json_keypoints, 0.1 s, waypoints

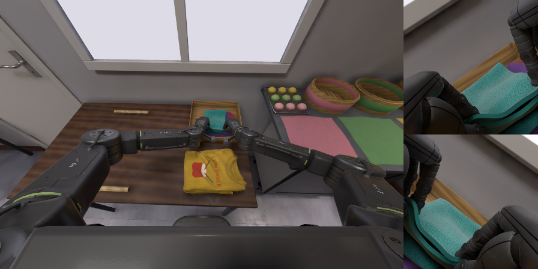R 576 -125 823, 38 20 -90, 90 13 41, 0, tips 13 28 106, 20 39 104, 4 39 106, -11 38 102, -23 40 92. L 585 -32 822, 37 -25 -90, -90 13 -41, 1, tips 12 -29 106, 18 -42 106, 5 -43 106, -11 -38 102, -23 -40 91. Base. Head 0 54. Camera 127 -1 1384, 59 0 -81, 0 -100 0
{"right": {"points": [530.2, -148.4, 931.6, 567.4, -126.1, 819.2, 585.4, -123.5, 827.5], "thumb": [13.2, 28.2, 105.8], "index": [19.9, 38.9, 104.4], "middle": [4.5, 39.3, 106.1], "ring": [-10.7, 37.8, 101.9], "little": [-23.5, 39.7, 91.6]}, "left": {"points": [541.0, -2.4, 929.6, 575.7, -30.5, 817.8, 594.3, -33.3, 826.1], "thumb": [12.5, -29.4, 105.6], "index": [18.1, -42.5, 105.6], "middle": [5.2, -42.8, 106.2], "ring": [-10.8, -38.2, 102.5], "little": [-23.3, -39.9, 91.3]}, "base": [0.0, 0.0, 0.000], "head": [0.002, 0.941]}

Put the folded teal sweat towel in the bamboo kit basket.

{"right": {"points": [527.5, -148.9, 924.5, 565.4, -126.6, 812.4, 583.4, -124.0, 820.7], "thumb": [14.1, 47.3, 99.4], "index": [16.8, 31.0, 100.8], "middle": [4.3, 33.9, 102.9], "ring": [-10.6, 38.5, 101.9]}, "left": {"points": [539.6, -2.0, 924.0, 574.8, -30.1, 812.3, 592.8, -32.8, 820.4], "thumb": [16.5, -63.3, 88.8], "index": [15.5, -24.4, 96.6], "middle": [4.0, -31.8, 100.6], "ring": [-10.8, -38.6, 102.1], "little": [-23.3, -40.7, 91.7]}, "base": [0.8, -0.5, 0.000], "head": [0.004, 0.940]}
